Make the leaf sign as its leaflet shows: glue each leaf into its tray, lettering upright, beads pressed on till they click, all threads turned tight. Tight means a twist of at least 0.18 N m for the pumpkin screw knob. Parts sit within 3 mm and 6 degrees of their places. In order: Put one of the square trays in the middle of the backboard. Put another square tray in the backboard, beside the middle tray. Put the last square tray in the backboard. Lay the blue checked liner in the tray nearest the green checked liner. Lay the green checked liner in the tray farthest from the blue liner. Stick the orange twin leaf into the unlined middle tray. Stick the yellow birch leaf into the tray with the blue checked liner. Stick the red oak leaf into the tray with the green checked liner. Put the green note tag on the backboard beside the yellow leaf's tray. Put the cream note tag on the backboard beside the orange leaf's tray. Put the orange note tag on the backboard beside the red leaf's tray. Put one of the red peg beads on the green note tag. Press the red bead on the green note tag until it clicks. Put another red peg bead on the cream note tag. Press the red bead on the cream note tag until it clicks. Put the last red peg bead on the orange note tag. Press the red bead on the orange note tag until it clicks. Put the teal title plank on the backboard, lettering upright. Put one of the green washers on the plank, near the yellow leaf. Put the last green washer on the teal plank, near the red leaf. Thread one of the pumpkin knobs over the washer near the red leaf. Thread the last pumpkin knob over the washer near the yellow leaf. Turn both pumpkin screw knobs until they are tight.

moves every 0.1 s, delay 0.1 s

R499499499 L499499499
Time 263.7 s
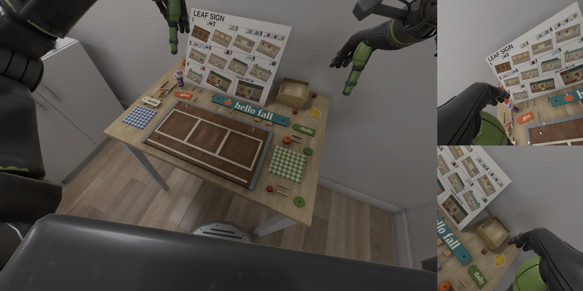C557 R581568348500600500514500599096t515488623i521606624m504606625r487607622l472604602e619563277 L473557374500600500488500401096t515512623i521394624m504394625r487393622l472396602e409540315 E508557

R499496499 L499496499
R500489499e500491501 L500490499e501491501
R500481499e500483500 L500481499e501483500
R500475499e499478502 L500475499e502479501
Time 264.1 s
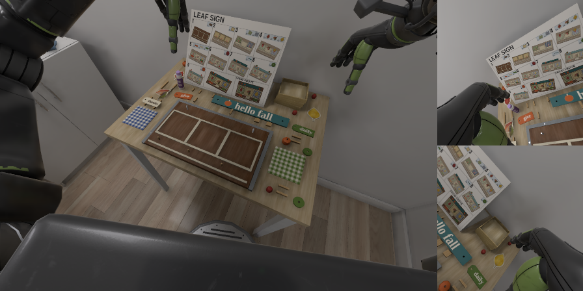C557 R581567348500600500513500599096t515488623i521606624m504606625r487607622l472604602e619562277 L473556374500600500488500401096t515512623i521394624m504394625r487393622l472396602e410540315 E508557

R499477499e499480502 L499477498e501480501
R499477499e499479501 L499478499e501479500
R499480499e500481500 L499480499e501481500
R500482499e500484500 L500482498e501484501
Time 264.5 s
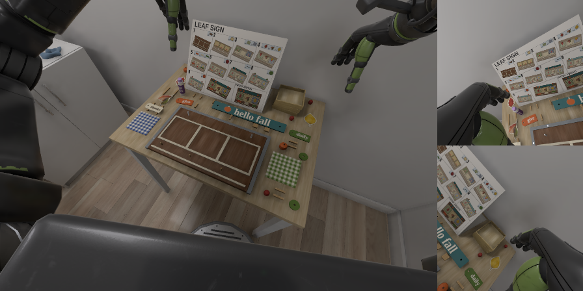C557 R581566348500600500513500599096t515488623i521606624m504606625r487607622l472604602e618562277 L473554374500600500488500401096t515512623i521394624m504394625r487393622l472396602e410539314 E508557

R500484498e500484499 L500484498e500484501
R500488498e501486498 L500488499e499485500
hold
R499499499
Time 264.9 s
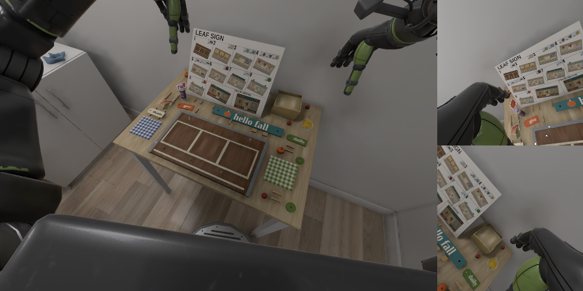C557 R581568348500600500514500599096t515488623i521606624m504606625r487607622l472604602e619563276 L473557374500600500488500401096t515512623i521394624m504394625r487393622l472396602e409540314 E508557

hold
hold
hold
B500502499
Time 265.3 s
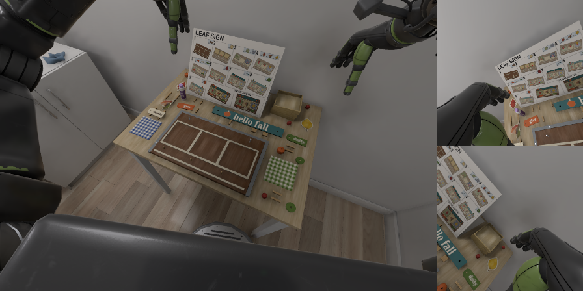C557 R581568348500600500514500599096t515488623i521606624m504606625r487607622l472604602e619563276 L473556373500600500488500401096t515512623i521394624m504394625r487393622l472396602e409540314 E508557

B502509494
B505520486
B509532477
B512542470
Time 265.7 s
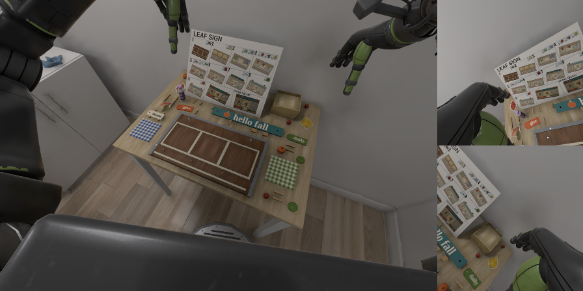C557 R580568349500600500514500599096t515488623i521606624m504606625r487607622l472604602e616563278 L472556374500600500488500401096t515512623i521394624m504394625r487393622l472396602e407540315 E508557

B514550465
B515555462
B516557460
B516556460
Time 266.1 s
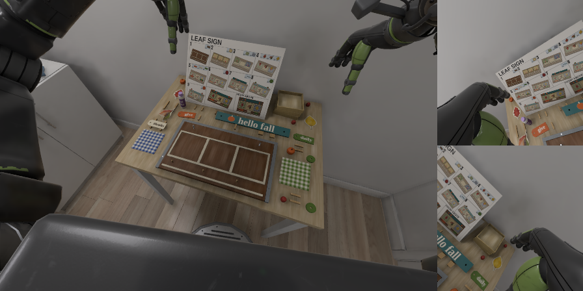C557 R581568348500600500513500599096t515488623i521606624m504606625r487607622l472604602e619563277 L473556374501600500488500401096t515512623i521394624m504394625r487393622l472396602e410540314 E508557

B516554462
B514549465
B511541471
B508531478
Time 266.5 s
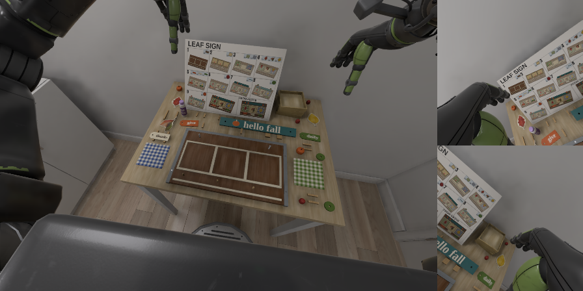C557 R581568348501600500514500599096t515488623i521606624m504606625r487607622l472604602e620563276 L474557373501600499488500401096t515512623i521394624m504394625r487393622l472396602e411540314 E508557

B505520485
B502509493
hold
hold
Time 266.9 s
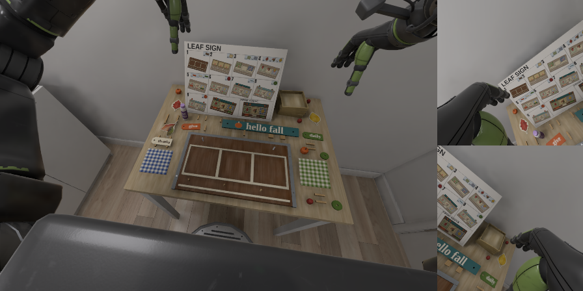C557 R582568348500600500514500599096t515488623i521606624m504606625r487607622l472604602e620563275 L474556373500600500488500401096t515512623i521394624m504394625r487393622l472396602e410540314 E508557

hold
hold
hold
hold
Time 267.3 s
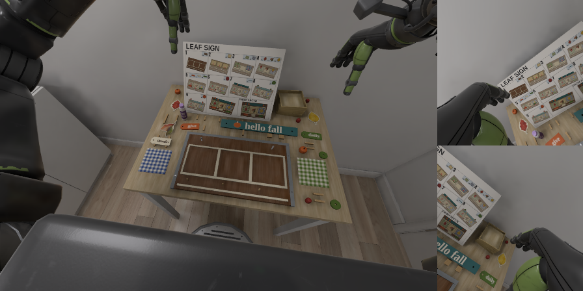C557 R581568348500600500514500599096t515488623i521606624m504606625r487607622l472604602e619563276 L473556374500600500488500401096t515512623i521394624m504394625r487393622l472396602e409540314 E508557

hold
hold
E499500
E489499
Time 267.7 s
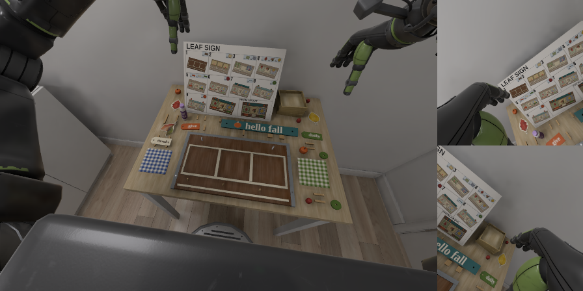C557 R581568348500600500513500599096t515488623i521606624m504606625r487607622l472604602e618563276 L473556373500600500488500401096t515512623i521394624m504394625r487393622l472396602e409540314 E508557

E474497
E466496
E473496
hold
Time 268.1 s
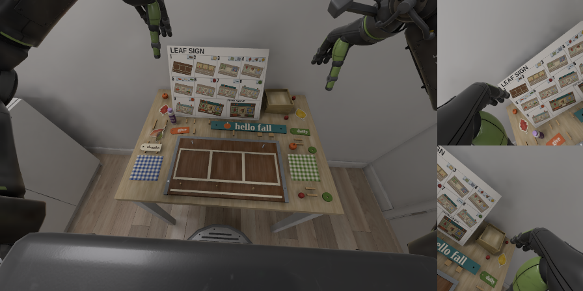C556 R567568356500600500502500600096t515488623i521606624m504606625r487607622l472604602e613563290 L457556369500600500499500400096t515512623i521394624m504394625r487393622l472396602e401540303 E501556

hold
hold
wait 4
R499499499
R497500499500499502500
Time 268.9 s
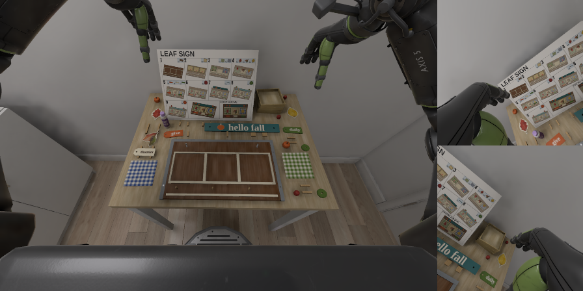C556 R564568358500600500500500600096t515488623i521606624m504606625r487607622l472604602e612563292 L455557368500600500501500400096t515512623i521394624m504394625r487393622l472396602e399540301 E500556

R495501499499497504500
R494502499499496506500
R492503500499496508500
R490503500499495510500e503503496
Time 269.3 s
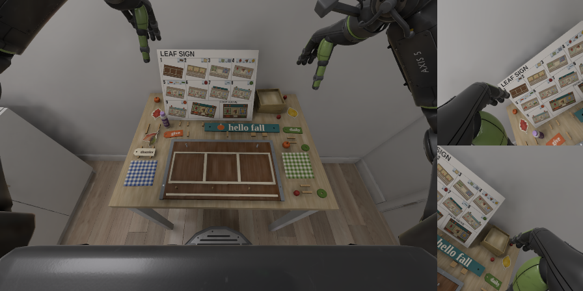C556 R562569358493600499495501600096t515488623i521606624m504606625r487607622l472604602e612565291 L455557368500600500501500400096t515512623i521394624m504394625r487393622l472396602e399540301 E500556

R488502500499494512500e504503495
R487501499499493515500e503506495
R485499499499493518500e503508494
R484496498499494520500e504508493
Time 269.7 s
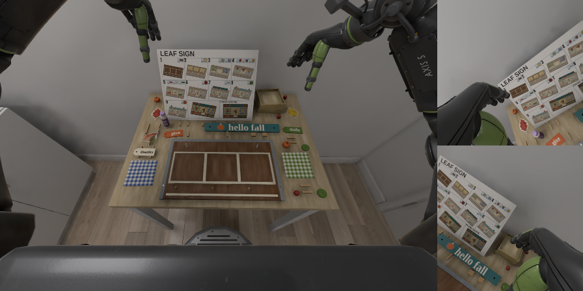C556 R556570358473596495485501599096t515488623i521606624m504606625r487607622l472604602e614567288 L455556368500600500501500400096t515512623i521394624m504394625r487393622l472396602e399540301 E500556

R482492496499495522500e504507493
R478490492497496525500e504509492
R475485488495497528500e504509491
R473481484492498530500e504509491
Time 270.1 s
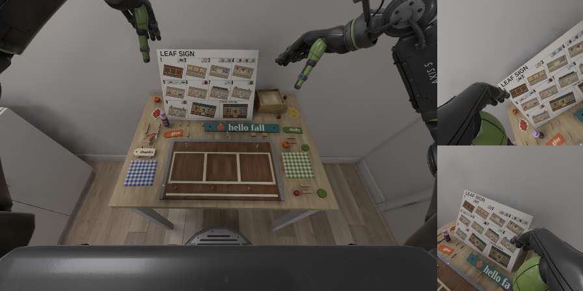C556 R545566356442581489478498598096t515488623i521606624m504606625r487607622l472604602e616571284 L455556368500600500501500400096t515512623i521394624m504394625r487393622l472396602e399540301 E500556

R474477481489499532500e504509491
R477473480486499534500e504510490
R482468482484500535500e504509489
R489465485481501536500e504508489
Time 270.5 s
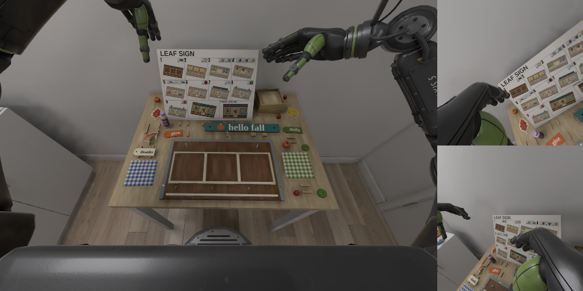C556 R534554348411540476476504597096t515488623i521606624m504606625r487607622l472604602e618574280 L455556368500600500501500400096t515512623i521394624m504394625r487393622l472396602e399540301 E500556

R496463488479501538500e505509487
R504463493476502538500e505510486
R513465499473502538500e505506487
R520469506470503539500e505506486
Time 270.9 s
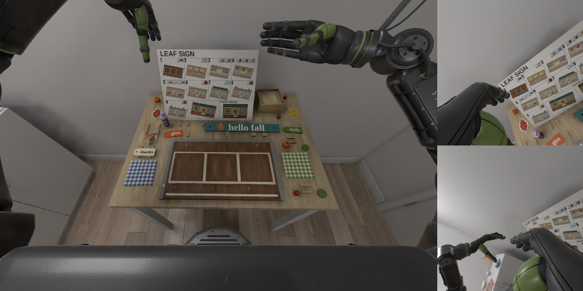C556 R533536344406477476471522593096t515488623i521606624m504606625r487607622l472604602e621577273 L455557368500600500501500400096t515512623i521394624m504394625r487393622l472396602e399540301 E500556

R526476512468504539500e504507486
R531485517466504539500e504506486
R535496522464504538500e504505486
R537508525462505537500e504504486
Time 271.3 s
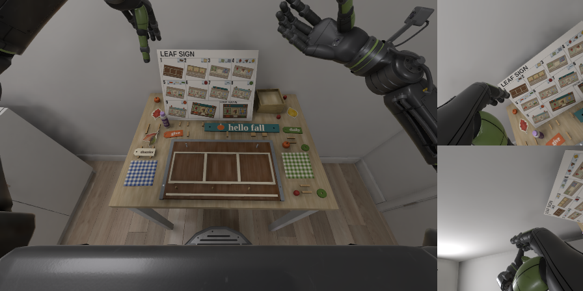C556 R547525352436423508456545578096t515488623i521606624m504606625r487607622l472604602e623580266 L455557368500600500501500400096t515512623i521394624m504394625r487393622l472396602e399540301 E500556

R537522526460505536500e504503486
R535535524459506535500e505501486
R532546520458506534500e505501486
R526557513457507532500e504500487
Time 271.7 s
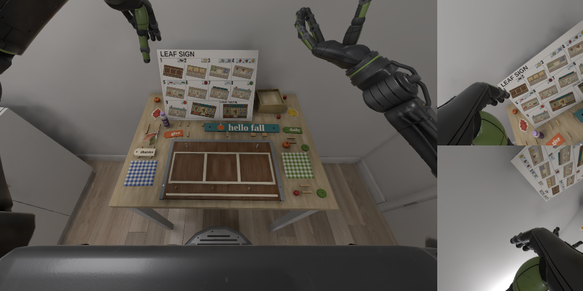C556 R565537366484423562433555550096t515488623i521606624m504606625r487607622l472604602e626580260 L454557368500600500501500400096t515512623i521394624m504394625r487393622l472396602e399540301 E500556

R521565505456507530500e504499487
R520568497458509527500e504498487
R524566491460511523500e504497487
R531558486462513520500e504496487
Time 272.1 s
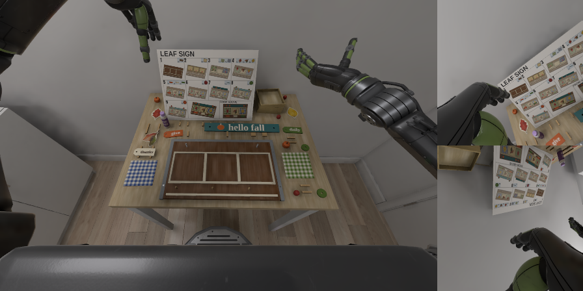C556 R577569369518478596415545526096t515488623i521606624m504606625r487607622l472604602e628579253 L455557369500600500501500400096t515512623i521394624m504394625r487393622l472396602e399540301 E500556

R531552480464513517500e504496488
R527548473465512515500e504496488
R521543468466510514500e503496490
R515536464468508513500e502496492
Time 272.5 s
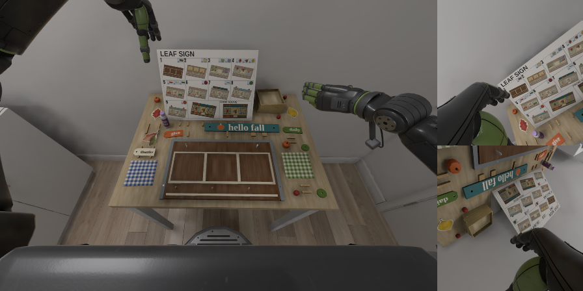C556 R590594359534536587409536521096t515488623i521606624m504606625r487607622l472604602e630576247 L454557369500600500501500400096t515512623i521394624m504394625r487393622l472396602e399540301 E500556

R510530461470507513500e502496491
R505524459472505512500e502496492
R501517459473503511500e502495494
R498511460475502511500e502495495
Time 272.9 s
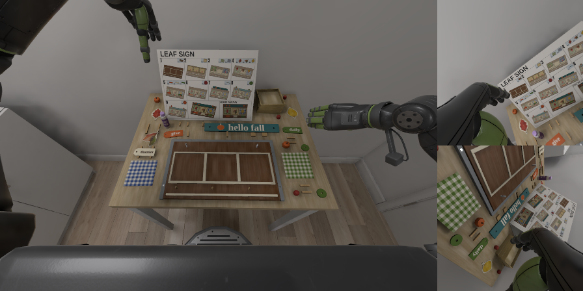C556 R594609341529576558404526514096t515488623i521606624m504606625r487607622l472604602e631574243 L454557369500600500501500400096t515512623i521394624m504394625r487393622l472396602e399540301 E500556

R496504463478501510500e502495495
R495501464479500509500
R495497467481499509500
R495495470484498508500
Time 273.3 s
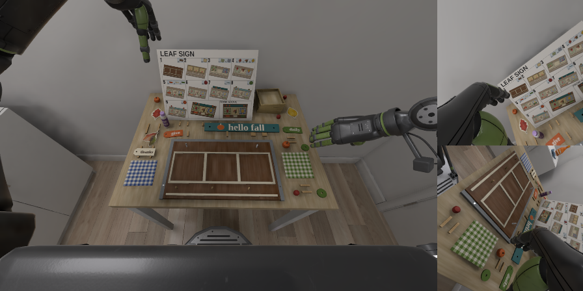C556 R592612323516594529401515508096t515488623i521606624m504606625r487607622l472604602e631572241 L454556369500600500501500400096t515512623i521394624m504394625r487393622l472396602e399540301 E500556

R495494474486498507500
R496493477488498506500e501494500
R496492481490498505500e502493498
R497493484492498505500e501495500
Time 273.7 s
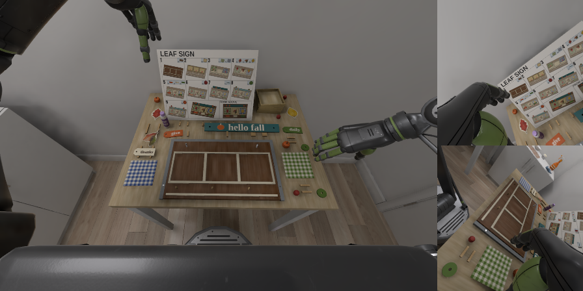C556 R590610312505599509400505503096t515488623i521606624m504606625r487607622l472604602e632571240 L455557369500600500501500400096t515512623i521394624m504394625r487393622l472396602e399540301 E500556

R497494487494498504500e501496499
R498495490495499502500
R498496494497499501500
R499498497
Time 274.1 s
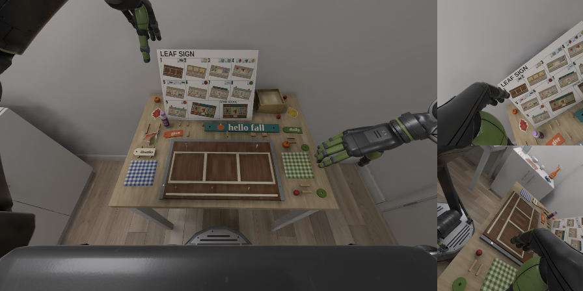C556 R589608307500600500400500500096t515488623i521606624m504606625r487607622l472604602e632569239 L454557369500600500501500400096t515512623i521394624m504394625r487393622l472396602e399540301 E500556

hold
hold
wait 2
R498498498
R498497498
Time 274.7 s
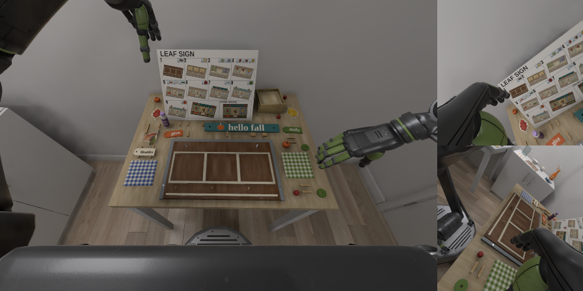C556 R589608307500600500400500500096t515488623i521606624m504606625r487607622l472604602e632570239 L455557369500600500501500400096t515512623i521394624m504394625r487393622l472396602e399540301 E500556

hold
R499498498
hold
hold
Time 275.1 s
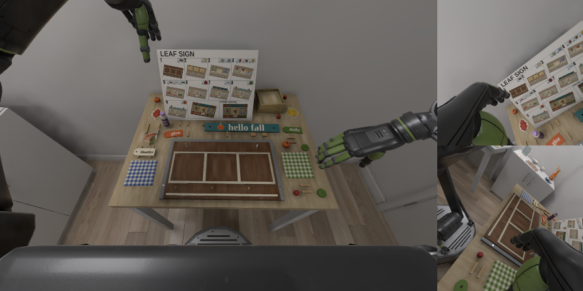C556 R589607306500600500400500500096t515488623i521606624m504606625r487607622l472604602e632570239 L455557369500600500501500400096t515512623i521394624m504394625r487393622l472396602e399540301 E500556

L493505491500505500500
L488512484500511500500
L483516478500515500500
L481518475500518500500
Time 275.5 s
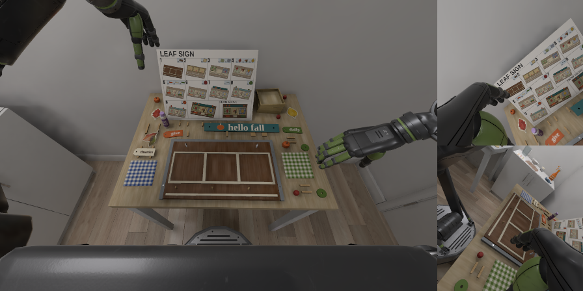C556 R589607306500600500400500500096t515488623i521606624m504606625r487607622l472604602e632570239 L450561363500600500487500401096t515512623i521394624m504394625r487393622l472396602e391545296 E500556

L480519474500518499500
L481520474500518499500
L481520474500518500500
L481519475500519500500
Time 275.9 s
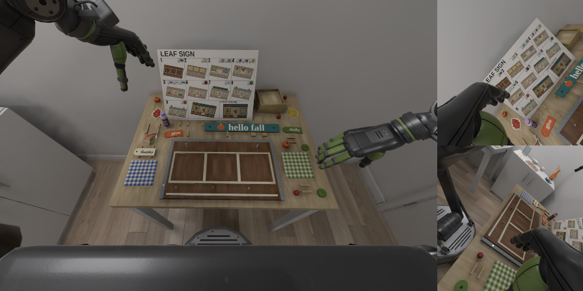C556 R589607306500600500400500500096t515488623i521606624m504606625r487607622l472604602e632570239 L442570352500600500460500408096t515512623i521394624m504394625r487393622l472396602e380552283 E500556

L481519475499519500500
L481519474499518500500
L481519474500518500500
L481519474500518500500
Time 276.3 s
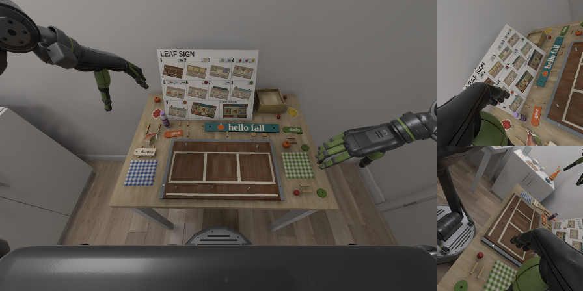C556 R589607306500600500400500500096t515488623i521606624m504606625r487607622l472604602e632570239 L434579341500600500436500423096t515512623i521394624m504394625r487393622l472396602e372555269 E500556

L481519475500518500500
L482520475499519500500
L482520474499519500500
L481519474500518500500
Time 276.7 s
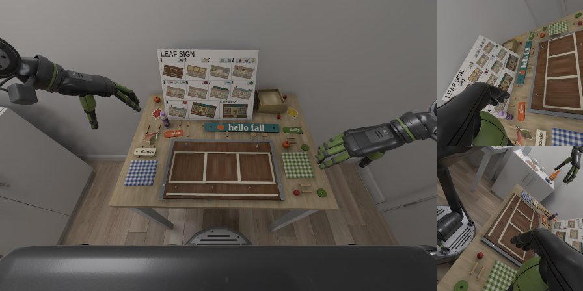C556 R589607307500600500400500500096t515488623i521606624m504606625r487607622l472604602e632570239 L426588330500600500417500444096t515512623i521394624m504394625r487393622l472396602e368555256 E500556

L481519475500518500500
L482520475500518500500
L482520475500519500500
L481519475500519500500
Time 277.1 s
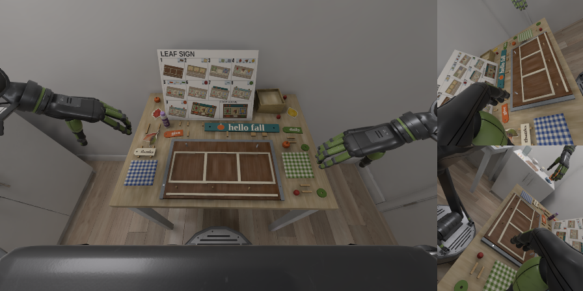C556 R589607307500600500400500500096t515488623i521606624m504606625r487607622l472604602e632570240 L418597319500600501405500470096t515512623i521394624m504394625r487393622l472396602e366553246 E500556

L481519475500518500500
L483519475500517500500
L486515480499515500500
L489510486499511500500
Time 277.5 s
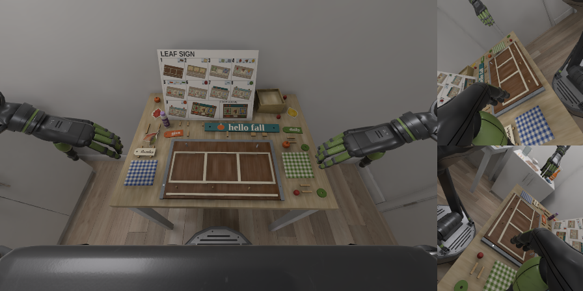C556 R589607307500600500400500500096t515488623i521606624m504606625r487607622l472604602e632570240 L411605309500600500400500495096t515512623i521394624m504394625r487393622l472396602e366551241 E500556

L494505492500506500500
hold
hold
hold
hold
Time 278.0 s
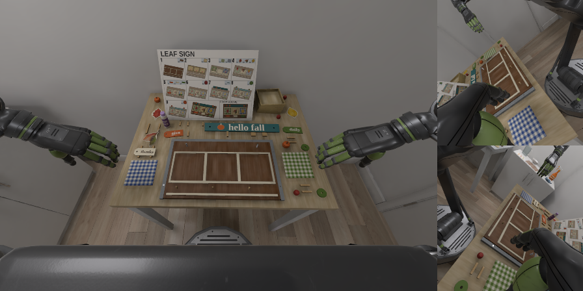C556 R589607307500600500400500500096t515488623i521606624m504606625r487607622l472604602e632570240 L409607307500600500400500500096t515512623i521394624m504394625r487393622l472396602e366551240 E500556

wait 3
Rt500499500i500502500
Rt500493497i500508496m500504498r500502499
Rt500485492i500515492m500512493r500509495l500505497
Rt501480487i500520486m500518488r500513492l499509494
Rt500483486i500519485m500518486r500520486l498516486
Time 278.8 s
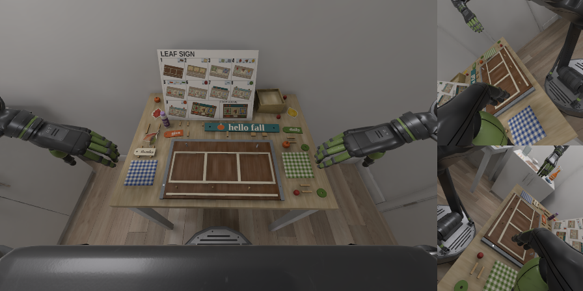C556 R589607307500600500400500500096t516473616i521619618m504618618r487615617l472609599e632570240 L409607307500600500400500500096t515512623i521394624m504394625r487393622l472396602e366551240 E500556

Rt499491492m500512490r500514489l498516485
Rt499496496r500509492
Rt500499498
Rr500502498l499503497
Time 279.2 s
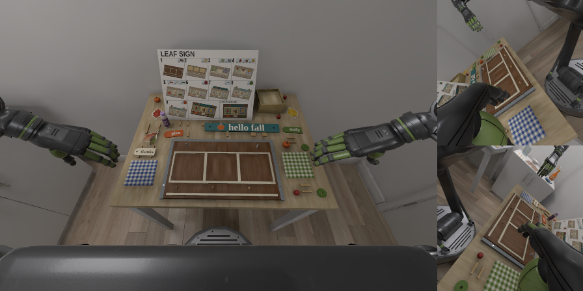C556 R589607307500600500400500500096t515464607i521630607m504630608r487630605l470624585e632570240 L409607307500600500400500500096t515512623i521394624m504394625r487393622l472396602e366551240 E500556

R498501505500503500500t500505505i500494505m500495505r500495504l501496505
R495503515500507500500t500504505m500495504r500495504l501496505
R494505522500510500500t500504504i500494505m500495505r500495504e502487513
R493506526500512500500t500503502m500497502r500497503l501498502e497509516
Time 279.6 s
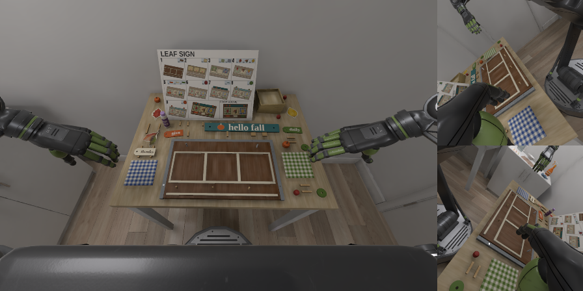C556 R587609312500600500400500509096t515468611i521624612m504625613r487625609l471620589e633565243 L409607307500600500400500500096t515512623i521394624m504394625r487393622l472396602e366551240 E500556

R492506528501513500500t500501500i500499501m500499501e493525518
R490506532501514500500t500504502i500497501m500498500
R489508536501516499500t500501500i500499500m500499500
R488508539501518499500t500502501i500498501m500499501
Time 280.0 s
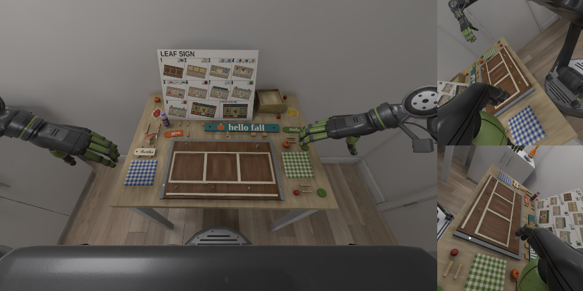C556 R583612326501600500405501531096t515471613i521621614m504623614r487623611l471619591e629577253 L409607307500600500400500500096t515512623i521394624m504394625r487393622l472396602e366551240 E500556

R487508540502518499500t500504502i500497502m500498501
R488509540502518499500t500506503i500496502
R488509540501518499500
R488509540501518499500t500502502
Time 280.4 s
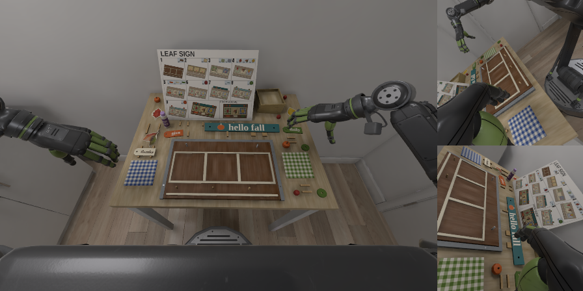C556 R578616344502600500417502555096t515476615i521617616m504621615r487623611l471619591e622586265 L409607307500600500400500500096t515512623i521394624m504394625r487393622l472396602e366551240 E500556

R489509539502519500500t500501501
R489509539502519500500
R489509539502518499500t500493496i500504498m500502500
R489509539501518499500i500505498
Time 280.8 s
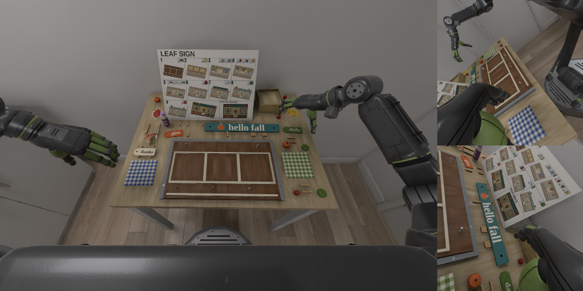C556 R573620362503600501435502576096t515476616i521618615m504621615r487623611l471619591e612591277 L409607307500600500400500500096t515512623i521394624m504394625r487393622l472396602e366551239 E500556

R489509539501518499500t500495497
R489509540502519499500
R489509539502519499500
R489510539501518499500
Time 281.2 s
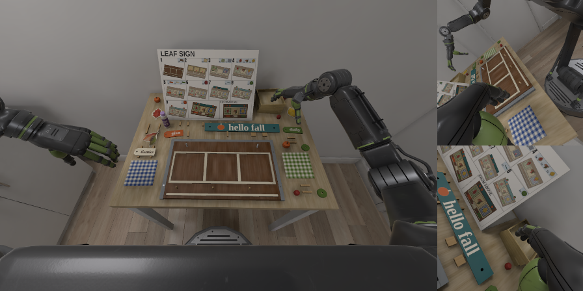C556 R567625380505600500459502591096t515471613i521622614m504623615r487623611l471619591e600593289 L409607307500600500400500500096t515512623i521394624m504394625r487393622l472396602e366550239 E500556

R489510539501518499500
R489510539501518499500
R490510538502518499500
R492511530502515499500
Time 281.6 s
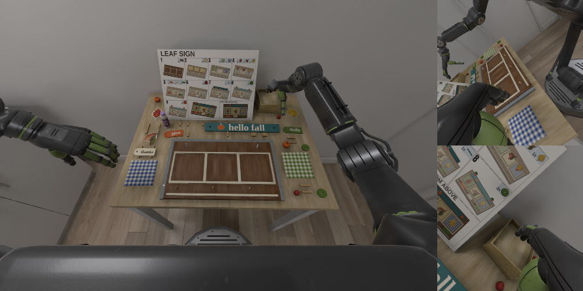C556 R562629398506600500485501599096t515471613i521622614m504623615r487623611l471619591e584590301 L409607307500600500400500500096t515512623i521394624m504394625r487393622l472396602e366550239 E500556

R495514519501510499500
R499512508
R501506501501501500500
hold
